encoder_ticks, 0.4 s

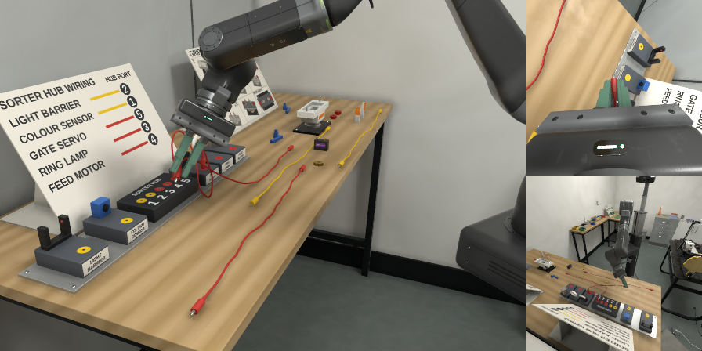R joints -49 51 59 37 52 47, 478 557 138, -12 58 -81, 32 79 52, 11. Torso joints 460. Base. Camera -293 855 465, 78 -49 -39, -53 -85 0
1493,2634,2717,2466,2638,2583,11,460,0,0,2048

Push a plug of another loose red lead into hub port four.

1513,2626,2718,2397,2543,2317,0,460,0,0,2048
